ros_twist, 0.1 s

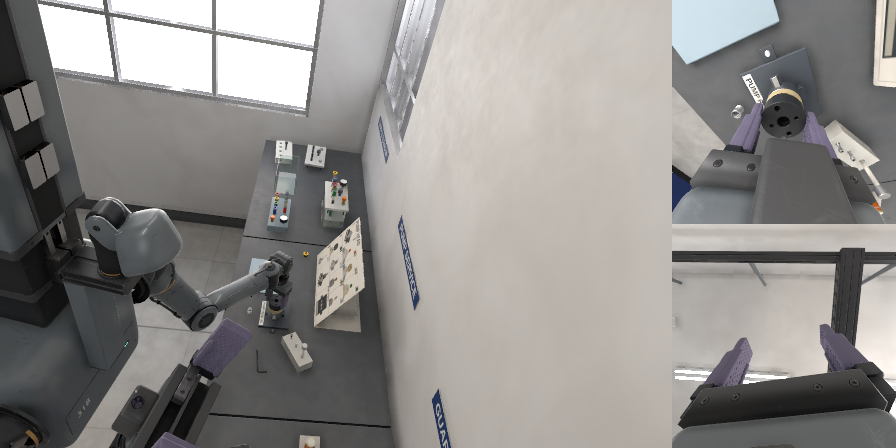R 411 -249 1069, 38 0 92, 3 100 -2, 94. L 296 676 92, 0 0 -100, 93 -36 0, 57. Base. Camera 487 -424 1398, -2 79 -62, 97 16 17

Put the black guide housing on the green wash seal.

right_twist: {linear: {x: 0.000, y: 0.000, z: 0.000}, angular: {x: 0.00, y: 0.00, z: 0.00}}
right_gripper: {position: 0.094}
left_twist: {linear: {x: 0.000, y: 0.002, z: -0.003}, angular: {x: 0.00, y: 0.00, z: 0.00}}
left_gripper: {position: 0.047}
cmd_vel: {linear: {x: 0.000, y: 0.000}, angular: {z: 0.00}}
